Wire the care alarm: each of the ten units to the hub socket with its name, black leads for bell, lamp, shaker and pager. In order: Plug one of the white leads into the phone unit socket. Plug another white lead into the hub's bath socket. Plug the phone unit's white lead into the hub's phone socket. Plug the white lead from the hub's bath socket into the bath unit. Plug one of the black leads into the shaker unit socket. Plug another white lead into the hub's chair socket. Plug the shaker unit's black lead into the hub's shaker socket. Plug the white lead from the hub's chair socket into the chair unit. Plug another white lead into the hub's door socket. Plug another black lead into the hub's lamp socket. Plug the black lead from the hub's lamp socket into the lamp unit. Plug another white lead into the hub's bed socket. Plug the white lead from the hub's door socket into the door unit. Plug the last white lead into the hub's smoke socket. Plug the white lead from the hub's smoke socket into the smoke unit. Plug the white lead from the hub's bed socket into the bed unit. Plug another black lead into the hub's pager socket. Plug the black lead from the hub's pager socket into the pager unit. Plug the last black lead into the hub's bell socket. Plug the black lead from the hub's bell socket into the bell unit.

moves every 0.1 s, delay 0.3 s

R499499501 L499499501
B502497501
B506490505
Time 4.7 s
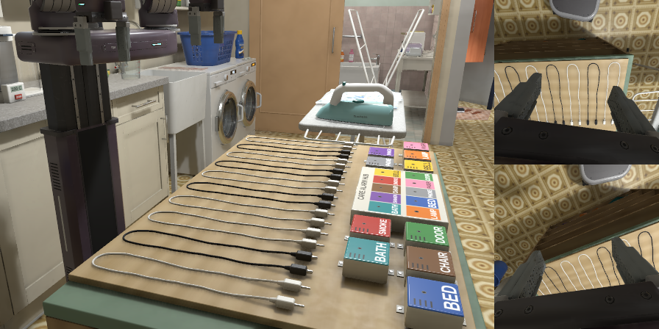C519 R425523490500600500552500585094e397410521 L475517557500600500552500586094e447410596

L500500500 B512481509
R500501497 B519471514
B525462518
B529455521
B533450524
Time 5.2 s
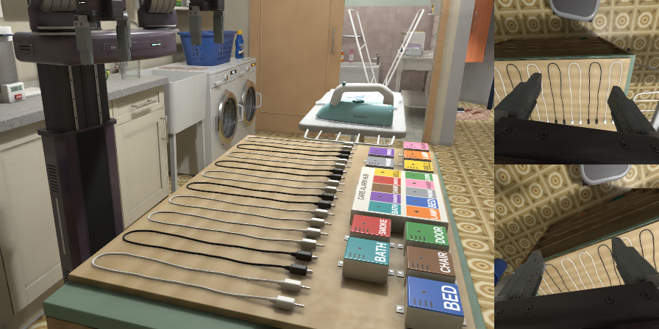C519 R426522486500600499551500586094e398410517 L475516554500600500550500587094e447410592

B536446526
B537444527
B537443527
B537444527
B535447526
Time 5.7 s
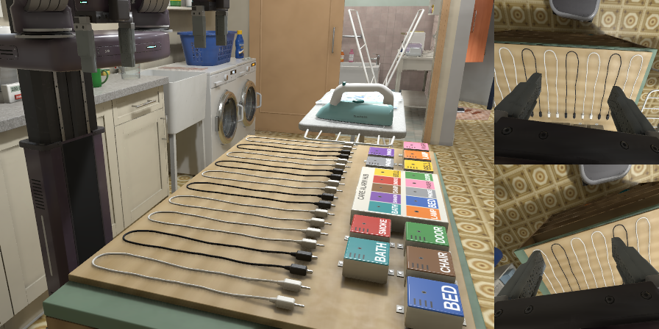C519 R437523457500600500543500590094e405410489 L480517529500600500542500591094e448410568

B532452523
B527459520
B522466516
B516474512
B510484507
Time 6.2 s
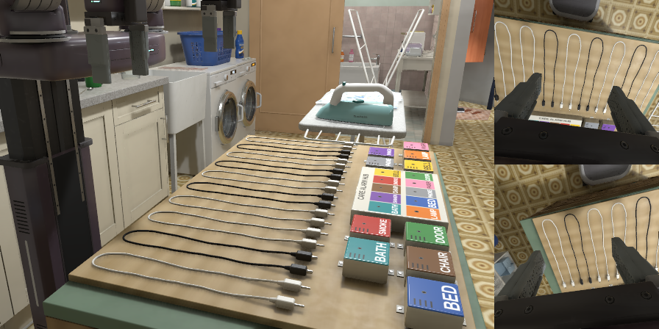C519 R451523428500600500535500594094e417410457 L487517503500600501534500594094e451410540

hold
hold
hold
hold
hold
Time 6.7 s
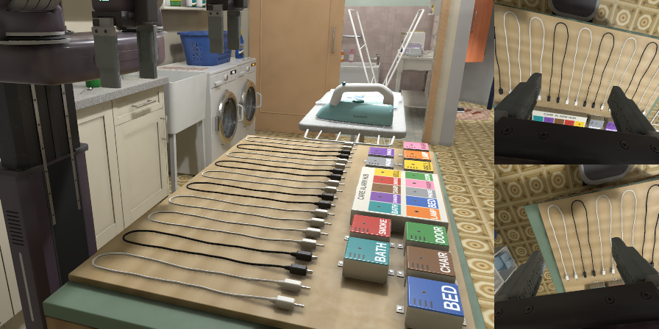C519 R456523419500600500532500595094e422410444 L489517495500600501531500595094e453409528

R500498498500502500460 L501498498500501500460
R501487499499510498460 L504489499499507497460
R506475502498518495460 L512480499498514494460
R522469505496519492468 L528480497496516491462
R540471507495515491500 L546486494494514488500
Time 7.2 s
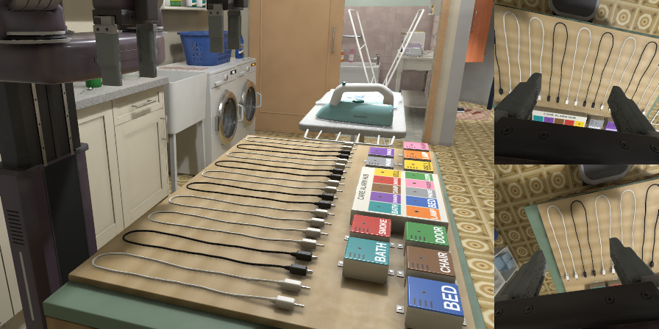C519 R456521419501600500538500593058e420409445 L491515496501600500535500594064e453409529

R554481507493508489500 L558493491491511485500
R561491506492500487500 L562498488488507481500
R564497507491492484500 L561503488486502478500
R563499508490487482500 L559505489486499476500
R562501509491483480500 L555512491487495477500
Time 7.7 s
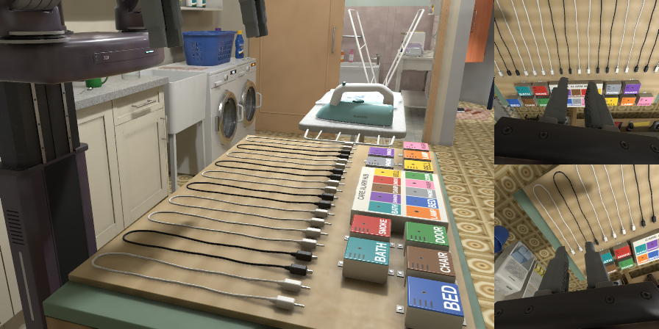C519 R477509422518598487556501583026e420407451 L514509492522596484555501583026e457410531

R562504510492482479500 L549521492488492479500
R560512508493483480500 L539533494490490483500
R556520508495486483500 L529541497493488487500
R545533505496492486500 L518537499496486492500
R532542501497498488500 L508528501499487495500
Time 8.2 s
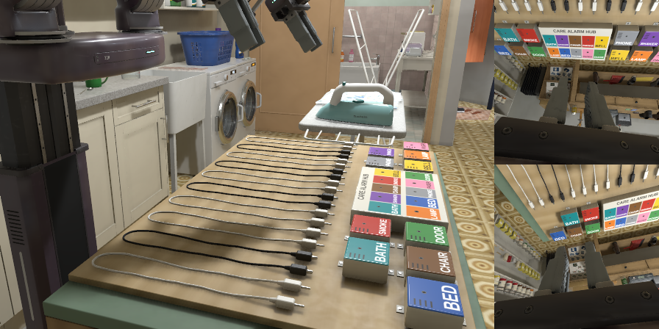C519 R510512425552584482532500595026e434414449 L541519486556577470547500588026e471420525

R517538498497503490500e526537497 L501515502500491497500e507511489
R508528498497505493500
R502514499498504496500
R499505500
hold
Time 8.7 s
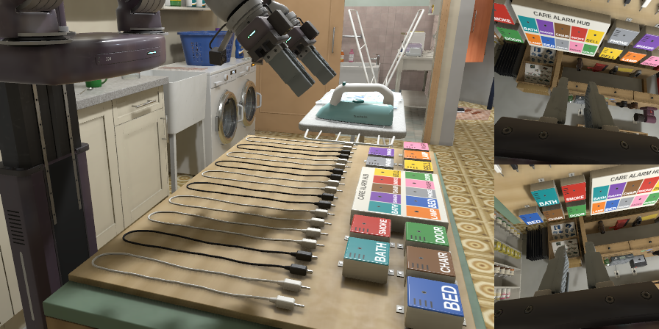C519 R526528425566572480529499596026e448427447 L546531486567571478532500595026e479429517

hold
hold
R499502500 L499502501
R499507501e501508500 L499507501e501508500
R499513501e500515500 L499513501e500515501
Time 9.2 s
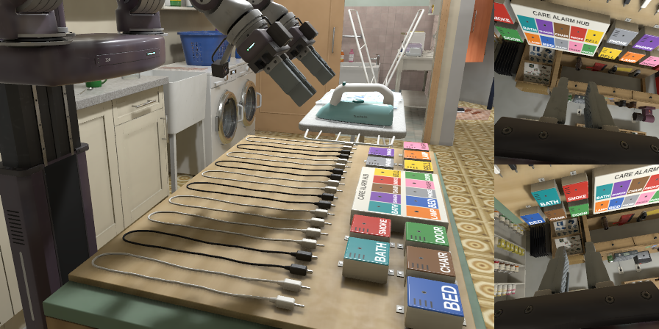C519 R526531425567571478531500595026e450431447 L546531486567571478531500595026e479430517

R498518501e499520501 L499518500e499520501
R499521500e501523500 L499522500e501523500
R499526500e503526499 L499526500e503526498
R499526500e503526500 L499525501e503525499
R499523501e502523500 L499522501e501523500
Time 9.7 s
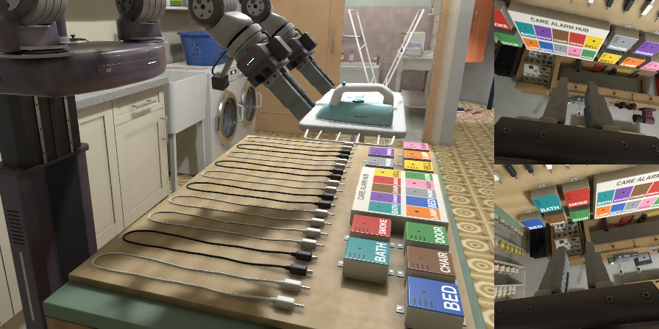C519 R526539425567571478531500595026e451439447 L546539486567571478531500595026e479438517

R499519501e501521500 L499520501e500521500
R499520501e501522500 L499520501e501522500
R499520500e501522500 L499520500e501522500
R499520500e500522500 L499520500e500521500
R499520500e500522500 L499520500e500522500
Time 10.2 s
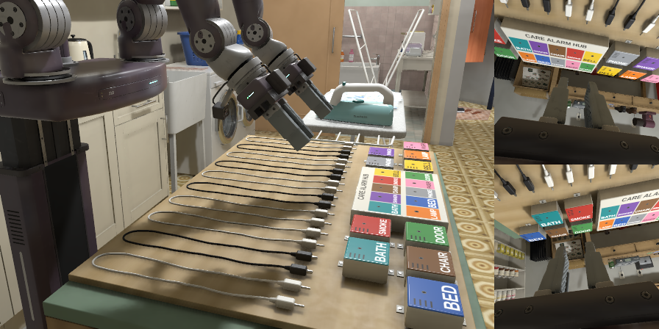C519 R526550425567571478531500595026e451449447 L546551486567571478532500595026e479448516

R499520501e500522500 L499521501e501522500
R499520501e500521500 L499519501e500521501
R499520501e501522500 L499520501e501522500
R499520501e500521500 L499520500e500521500
R499520500e500522500 L499520500e501522500
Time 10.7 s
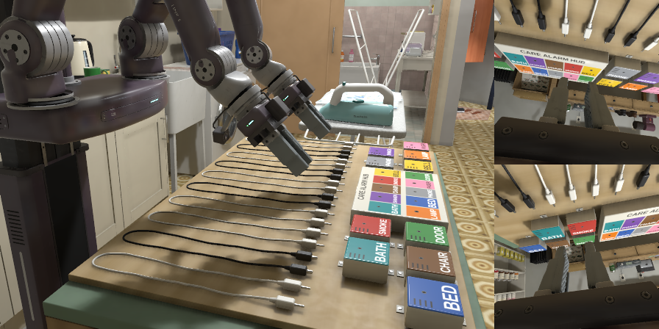C519 R526562425567571478531500595026e451461447 L546562486567571478532500595026e480459516

R499520500e501521500 L500520500e500521500
R499521500e501522500 L499521501e501522500
R499519501e500521500 L499519501e500521501
R499518501e499520501 L499518501e499520501
R499516501e498519501 L499516501e498519502
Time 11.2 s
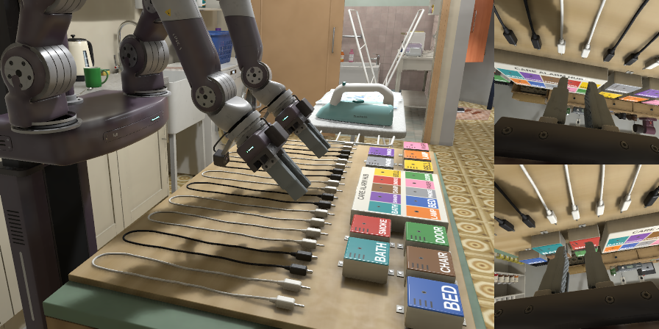C519 R526573425567571478531500595026e451472447 L546573486567571478531500595026e480470516

R499511500e498515501 L499511500e498514502
R499505500e499508500 L499506500
hold
hold
hold
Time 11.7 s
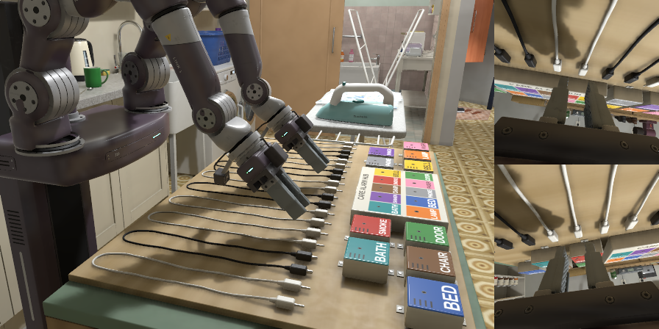C519 R526581425567571478531500595026e450482447 L546582486567571478532500595026e478480517

hold
R501501501 L501501501
R508507501 L509506502500498500500
R514514501500499500500 L517513503499496501500
R512518501 L515517502
R506517501 L507517501
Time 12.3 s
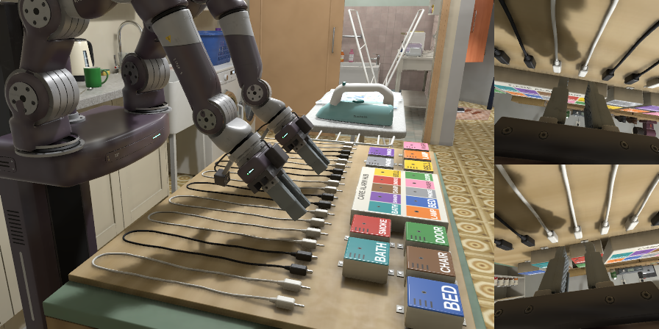C519 R527582425567571478531500595026e452483447 L548583486567571479531500595026e480482516

R500513501 L500513500500500499500
R498509500 L498509500
L498504500
hold
hold
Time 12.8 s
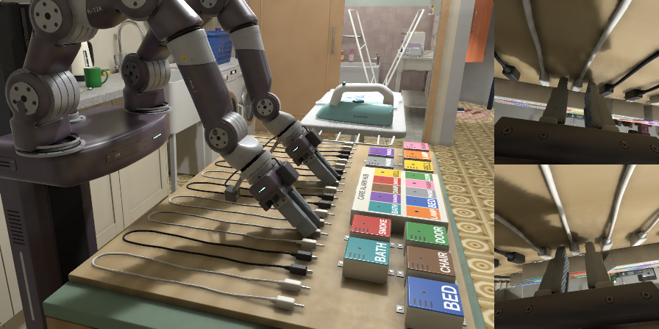C519 R531591425567571478531500595026e457490446 L552590486568571480528501596026e485488515

R499502501500500500474 L499502501500500501474
hold
L499502499
hold
hold
